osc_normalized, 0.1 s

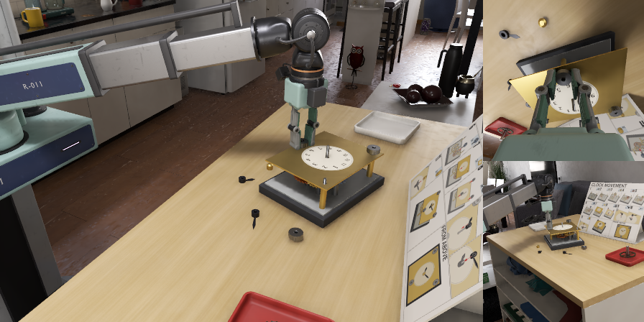R 721 288 99, 0 0 -100, 54 84 0, 24. Base. Camera 996 -444 489, -44 75 -50, 87 50 -1

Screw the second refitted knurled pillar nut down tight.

[0.000, 0.000, 0.000, 0.000, 0.000, -0.355, 1.00, 0.000, 0.000, 0.000]
